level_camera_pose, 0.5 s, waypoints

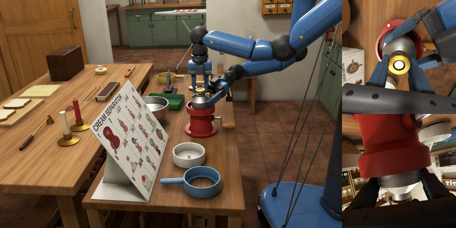R 105 520 1242, -75 34 -56, 60 0 -80, 80. L 97 468 1237, 0 100 0, 99 0 -14, 39. Base. Camera 664, -2 42 91, 100 6 0
R526630560425534444560500420080 L524617559500600500599500486039 B500500500

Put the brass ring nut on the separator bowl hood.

R526631560425535444560500420070 L524618559500600500553500415029
